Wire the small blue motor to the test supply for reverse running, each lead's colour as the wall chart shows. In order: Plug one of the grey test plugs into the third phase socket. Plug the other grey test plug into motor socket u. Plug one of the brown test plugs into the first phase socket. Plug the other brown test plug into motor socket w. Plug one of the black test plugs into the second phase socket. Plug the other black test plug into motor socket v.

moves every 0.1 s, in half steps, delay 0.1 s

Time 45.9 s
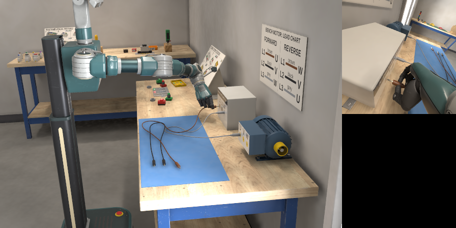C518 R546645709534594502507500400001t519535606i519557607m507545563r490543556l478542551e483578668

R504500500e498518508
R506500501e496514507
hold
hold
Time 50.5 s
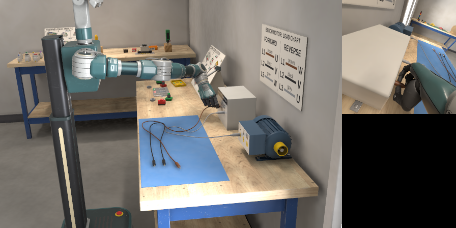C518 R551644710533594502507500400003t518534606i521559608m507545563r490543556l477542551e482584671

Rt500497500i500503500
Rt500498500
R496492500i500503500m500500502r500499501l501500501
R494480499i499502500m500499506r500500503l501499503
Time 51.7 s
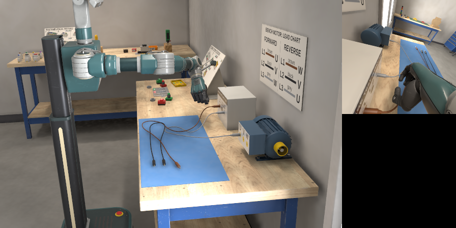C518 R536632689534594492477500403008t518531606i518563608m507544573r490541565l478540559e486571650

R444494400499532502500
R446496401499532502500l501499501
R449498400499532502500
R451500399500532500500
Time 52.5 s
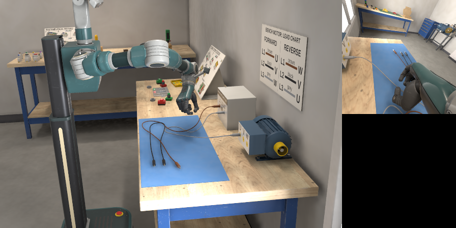C518 R517632651528594479441500419008t518531606i518563608m507543574r490540566l479539560e480556623

R456510395499528502500
R458510396499528502500
R458510401500528500500
R458512401500528500500
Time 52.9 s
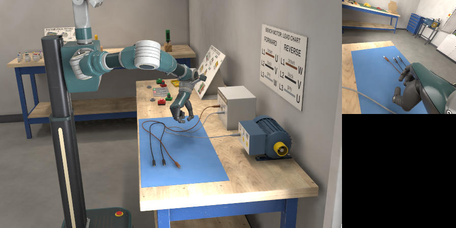C518 R508634629523594474426500433008t518531606i518563608m507543574r490540566l479539560e472554606

R460516400498528499500
R463518399497530501500
R466524398497530501500
R465530400500532500500
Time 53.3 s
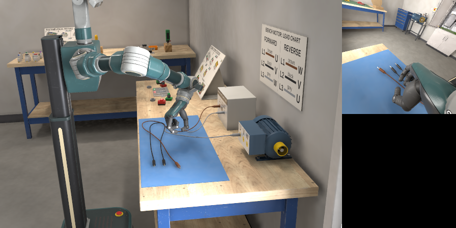C518 R501638608518594470414500449008t518531606i518563608m507543574r490540566l479539560e461557592

R470534412498530499500
R478536430498524499500
R488532455498514499500
R493522478
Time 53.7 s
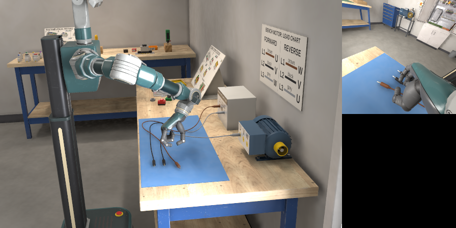C518 R496645591512594467406500466008t518531606i518563608m507543574r490540566l479539560e453562583

R497510494500502500500
hold
hold
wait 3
R500498504
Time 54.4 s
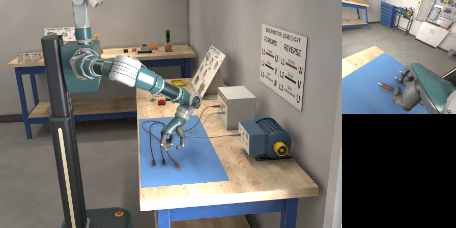C518 R495647589511594467405500468008t518531606i518563608m507543574r490540566l479539560e453563583

hold
hold
R497498501
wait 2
R501506494
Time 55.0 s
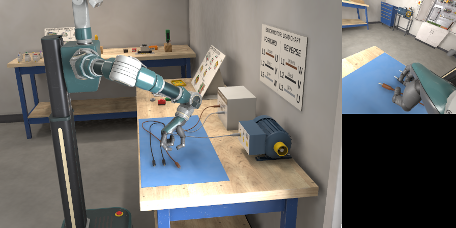C518 R496647590511594467405500468008t518531606i518563608m507543574r490540566l479539560e453563583

R504514484
R508524477
R509530475e505520503
R507536479e504534500
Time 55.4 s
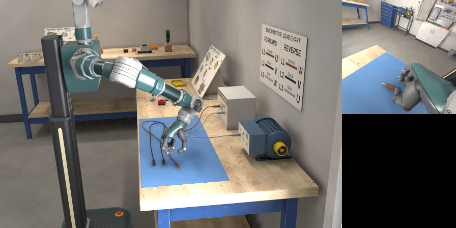C518 R497651586511594467405500468008t518531606i518563608m507543574r490540566l479539560e453564583

R505538482
R501534489
R499526497
R497518501
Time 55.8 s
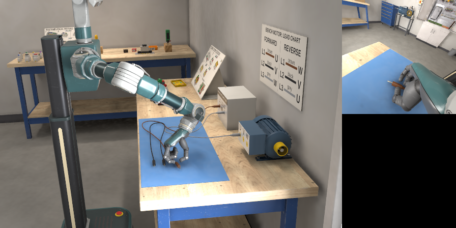C518 R498658583511594467405500468008t518531606i518563608m507543574r490540566l479539560e454570584

R497514501
R499510502
R499506502
hold
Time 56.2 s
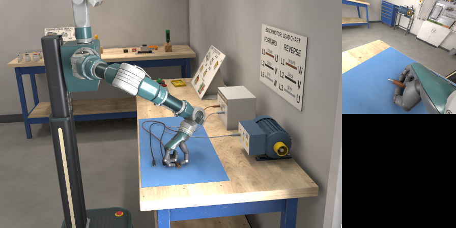C518 R498661583511594467405500468008t518531606i518563608m507543574r490540566l479539560e455571584

hold
R497502501t499505500i500495500
R497504501
Ri501495500
Ri501495500
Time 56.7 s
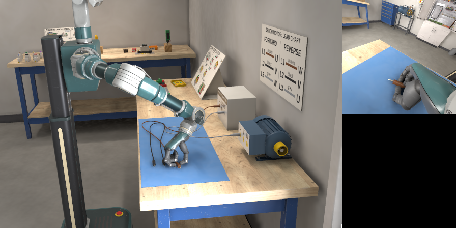C518 R499661583511594467405500468003t518534606i518560608m507543574r490540566l479539560e455571585

Rt500498500i500499499
Rt500503498i501495497m500500498r500500499l500500499
Rt501509495i502490494m500500497r500500497l500500497
Rt501513494i502487493
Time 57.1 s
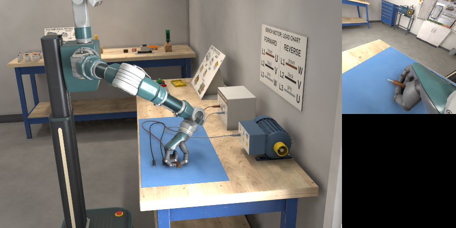C518 R499661583511594467405500468002t518534605i519558607m507544573r490540566l479539559e455571585

Rm500500497r500500497l501500497
R496494503t501513494i502488494m500500497r500500497l501501497
R497484501500498500500m500500497r500500497
R499472502500490500500t501512495i502489495m500500497r500500497l500500498
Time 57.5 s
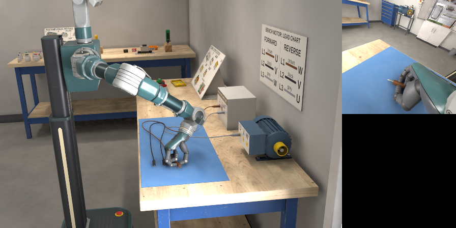C518 R499661583511594467405500468000t518535605i519557607m507544570r491540562l479539555e455571585

R504464502500480500500t501507497i500493497m500500497r500500497l500500498
R510460503500472500500t501505497i499495497m500500497l500500498
R517460502498466499500m500500497r500501498l500501498
R523462503498464499500m500500497
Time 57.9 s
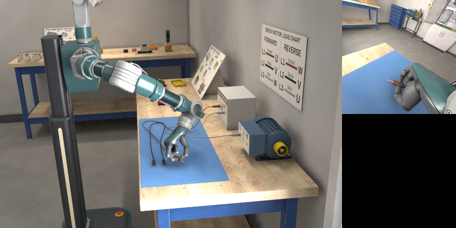C518 R500654583516594469411500454001t518535606i518557608m507544566r491540558l479540553e453568582

R529464502500462500500m500501498r499501499l500501499e489494492
R535466503500462500500e489500492
R537470504500462500500m500501499r499501499l500501499e495494497
R541474504500462500500e498492499
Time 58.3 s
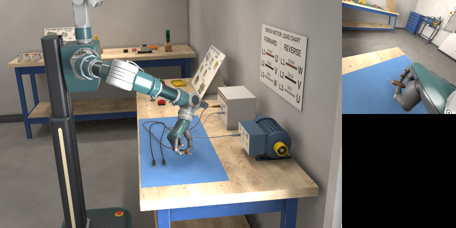C518 R507647583524594474427500432001t518535605i518557607m507544563r490541557l479541552e450566581

R543478505500462500500e500492500
R544482503500462500500r500502499e500496500
R546486504498462499500e498502499
R546488502498462499500e498506499
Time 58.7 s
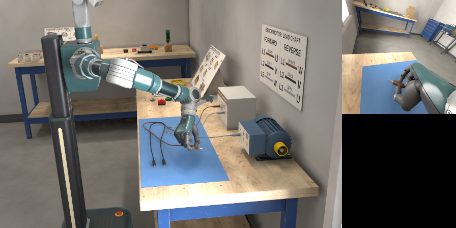C518 R516643584529594482447500415001t518535605i518557607m507545563r490542556l478541551e450564581

R548490503500462500500e498504499
R548492503500462500500
R547494505501460498500
R547498505501460498500t501506497i501494497
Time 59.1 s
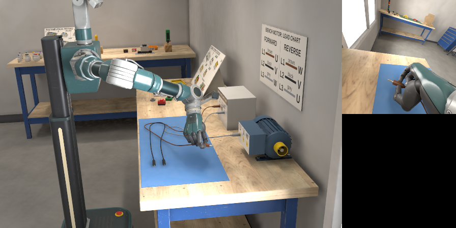C518 R527642585533594490472500404001t518535605i518557607m507545563r490543556l478541551e450565581

R546502504500462500500
R541506504500464500500t501508496i501492496
R535506503500468500500t501507497i501493497
R527506501501476498500t501508496i502492496
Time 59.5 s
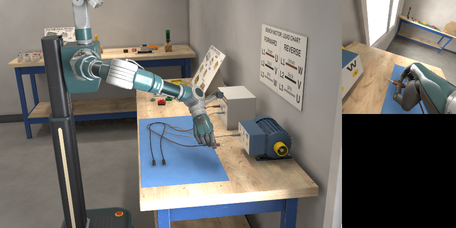C518 R536643585534594499498500400001t518535605i518557607m507545563r490543556l478541551e450565581

R520504501501482498500t500507497i501494497
R514504503t500506498
R510502503500496500500e504512502
R505500503e503518499
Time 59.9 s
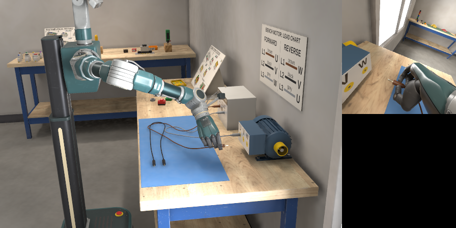C518 R541644586535594503509500400001t518535606i518557608m507545563r490543556l478541551e450567581

Re500508500
hold
hold
hold
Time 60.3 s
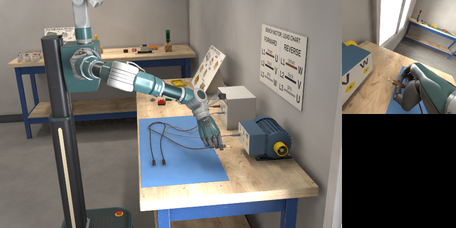C518 R541644586535594503509500400001t518535606i518557608m507545563r490543556l478541551e450567581

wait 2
R516500504
R533500506
R553500510
R561498510
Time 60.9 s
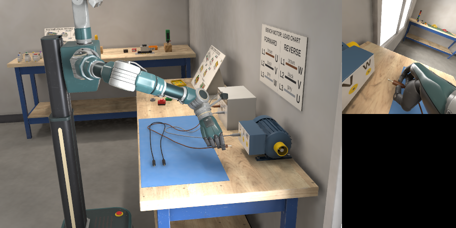C518 R544644586535594503509500400001t518535606i518557608m507545563r490543556l478541551e453568583

R555496507
R542496506
R525496504
R512498502
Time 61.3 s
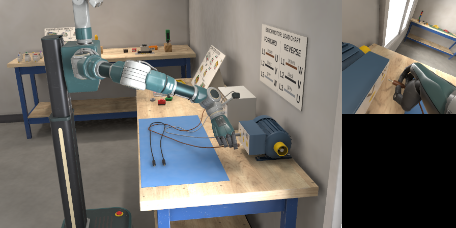C518 R556644587534594503509500400001t518535606i518557608m507545563r490543556l478541551e461569590

R504498502
hold
hold
hold
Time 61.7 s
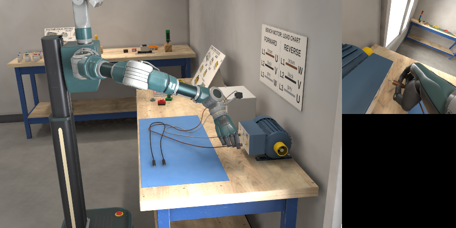C518 R558644587535594503508500400001t518535606i518557608m507545563r490543556l478541551e463570592

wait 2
R502498501
R504498502
R505498503
R505498503
R505498503
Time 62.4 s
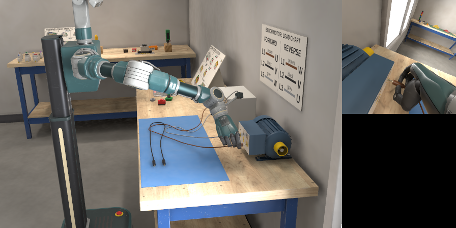C518 R559644587535594503508500400001t518535606i518557608m507545563r490543556l478541551e464570593

R504498502
hold
Rt502508496
R501498503t502509496i501492496
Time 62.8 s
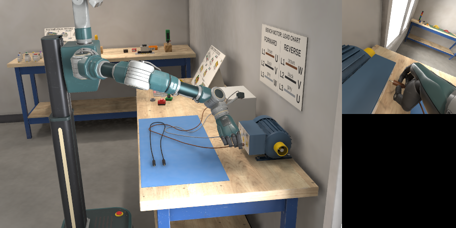C518 R560644587535594503509500400001t517535606i518557608m507545563r490543556l478541551e464570593

Rt502511495i502491495
R496498503t502512494i502489494
hold
Rt502513493i502488493
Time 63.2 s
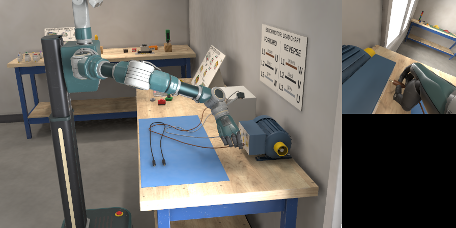C518 R560644588535594503509500400001t518535605i518557608m507545563r490543556l478541551e464570593

hold
hold
R500496504i497486491
R501494507t502516491i496483488
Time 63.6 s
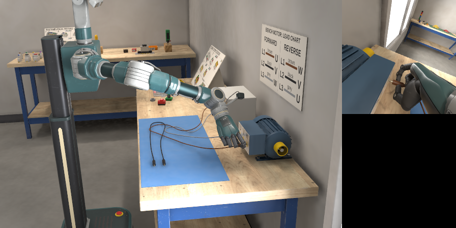C518 R559645587535594503508500400000t518536605i526557609m507545563r490543556l478541551e464570593

R502492510498498499500t503518490i497481486
R502492510t504516491i500483489
R507494508t504512494i501488492m500501499r500501499l500501499
R514496508
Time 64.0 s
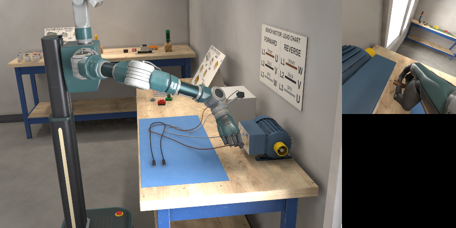C518 R560644588535594503509500400000t517536605i519557608m507545563r490543556l478541551e464570593

R519498510t504514493i502485491
R522498514t503516491i501483488
R522496514t504518490i502481487m500499501l500499501
R524496515
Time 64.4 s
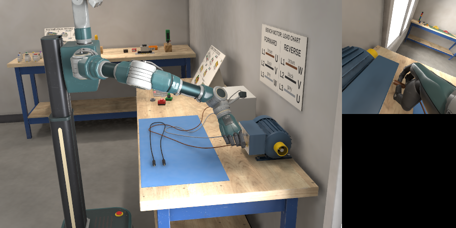C518 R562644588535594502508500400000t517536605i519557608m507546562r490544555l478542550e466571596

R524496515i504482488
R522496514t503518489i504481487
R517496516
R515496515
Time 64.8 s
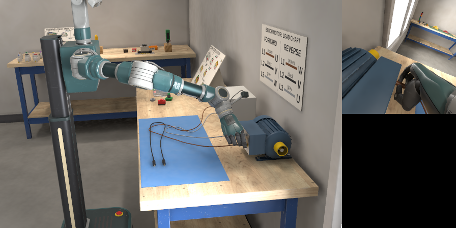C518 R564644588535594502508499400000t516537605i518557608m507545563r490544555l478542551e468572598

hold
hold
R504496509
R497496505
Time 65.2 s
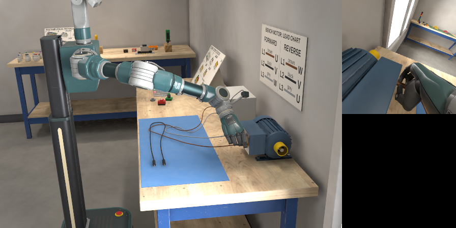C518 R564644589535594502508499400000t515537605i518558608m507545563r490544555l478542551e468572598

R494496503
R494496503
hold
hold
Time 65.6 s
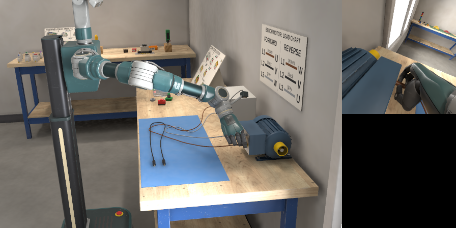C518 R564644588535594503509500400000t516537605i519558608m507545563r490544555l478542551e467571597

hold
R494496506
R493496505
hold
hold
